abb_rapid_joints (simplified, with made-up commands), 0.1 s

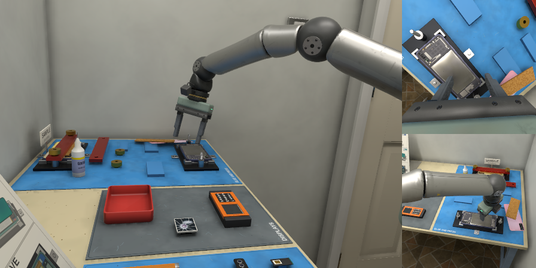R joints 38 61 -24 52 36 67 62, 551 -505 59, 22 6 -97, 80 -58 14, 70. Torso joints 463. Base. Camera 729 413 299, -23 -94 -24, -97 22 6
MoveAbsJ [38.0,61.2,-24.5,52.3,36.1,67.3,61.6], v10, fine, tool0;
g_MoveTo 69.7;
Set_torso [462.9];
Set_base [0.0,0.0,0.0];

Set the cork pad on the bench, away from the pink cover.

MoveAbsJ [40.9,63.0,-24.3,49.0,42.3,65.1,75.4], v200, fine, tool0;
Set_base [-0.2,0.0,0.0];
